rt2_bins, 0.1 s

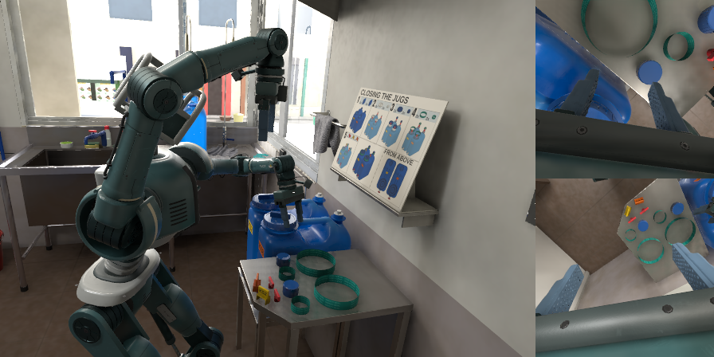R 352 -24 1316, 0 0 -100, 0 100 0, 110. L 429 258 945, 25 -19 -95, -62 -79 -1, 62. Base. Camera 467 -880 1482, -12 94 -32, 99 14 6

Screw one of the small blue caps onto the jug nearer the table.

0 128 128 128 128 128 128 0 118 117 115 126 123 151 112 128 128 128
